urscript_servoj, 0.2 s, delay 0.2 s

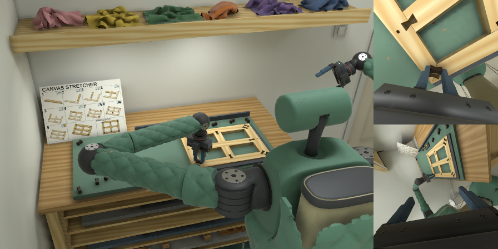R joints 83 83 -66 109 -34 75 -146, 631 -420 360, 3 86 -50, -10 -50 -86, 110. L joints 84 56 -90 129 84 -88 29, 586 199 66, 0 -1 -100, -71 -71 0, 29. Torso joints 578. Base. Camera -743 615 1168, 81 -22 -55, -25 -97 0
servoj([1.4436, 1.4525, -1.1539, 1.9017, -0.5873, 1.3089, -2.5565]) # right
rq_move(0) # right
servoj([1.4721, 0.9777, -1.5691, 2.2597, 1.4714, -1.5350, 0.4987]) # left
rq_move(189) # left
set_torso([0.578])
set_base([0.000, 0.000, 0.0000])

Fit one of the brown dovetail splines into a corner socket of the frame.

servoj([1.4624, 0.9760, -1.5740, 2.2563, 1.4600, -1.5295, 0.4977]) # left
rq_move(154) # left
set_base([0.000, 0.000, 0.0001])
